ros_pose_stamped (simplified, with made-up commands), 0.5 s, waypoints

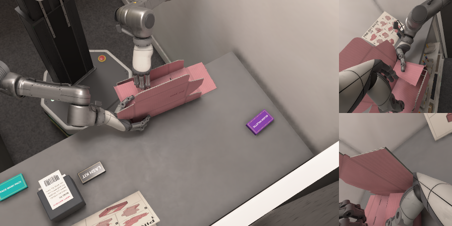R 540 -81 921, 2 97 -25, 91 -11 -39, 79, tips 11 2 133, 25 96 136, 6 98 135, -11 99 131. L 474 4 980, 6 11 -99, -63 78 4, 60, tips 12 -13 134, 25 -88 136, 7 -89 135, -12 -90 131. Base. Camera 951 -451 2170, -23 32 -92, 73 68 5
right_pose: {position: {x: 0.5402, y: -0.0813, z: 0.9206}, orientation: {x: -0.665, y: -0.425, z: -0.338, w: 0.512}}
right_gripper: {position: 0.0788}
right_thumb: {thumb_x: 0.0107, thumb_y: 0.0020, thumb_z: 0.1333}
right_index: {index_x: 0.0248, index_y: 0.0959, index_z: 0.1355}
right_middle: {middle_x: 0.0061, middle_y: 0.0981, middle_z: 0.1347}
right_ring: {ring_x: -0.0108, ring_y: 0.0986, ring_z: 0.1313}
left_pose: {position: {x: 0.4736, y: 0.0040, z: 0.9796}, orientation: {x: -0.333, y: 0.941, z: 0.040, w: 0.049}}
left_gripper: {position: 0.0599}
left_thumb: {thumb_x: 0.0124, thumb_y: -0.0125, thumb_z: 0.1338}
left_index: {index_x: 0.0248, index_y: -0.0885, index_z: 0.1355}
left_middle: {middle_x: 0.0066, middle_y: -0.0888, middle_z: 0.1353}
left_ring: {ring_x: -0.0115, ring_y: -0.0895, ring_z: 0.1314}
base: {forward: 0.0000, left: 0.0000, turn_left: 0.000}

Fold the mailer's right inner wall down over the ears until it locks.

right_pose: {position: {x: 0.5403, y: -0.0813, z: 0.9201}, orientation: {x: -0.665, y: -0.425, z: -0.339, w: 0.512}}
right_gripper: {position: 0.0772}
right_thumb: {thumb_x: 0.0107, thumb_y: 0.0040, thumb_z: 0.1343}
right_index: {index_x: 0.0249, index_y: 0.0959, index_z: 0.1355}
right_middle: {middle_x: 0.0061, middle_y: 0.0986, middle_z: 0.1348}
right_ring: {ring_x: -0.0118, ring_y: 0.0966, ring_z: 0.1322}
left_pose: {position: {x: 0.4719, y: -0.0237, z: 0.9918}, orientation: {x: -0.165, y: 0.982, z: 0.050, w: 0.076}}
left_gripper: {position: 0.0602}
left_thumb: {thumb_x: 0.0128, thumb_y: -0.0122, thumb_z: 0.1338}
left_index: {index_x: 0.0248, index_y: -0.0887, index_z: 0.1356}
left_middle: {middle_x: 0.0065, middle_y: -0.0889, middle_z: 0.1353}
left_ring: {ring_x: -0.0115, ring_y: -0.0898, ring_z: 0.1314}
base: {forward: -0.0001, left: 0.0000, turn_left: 0.000}
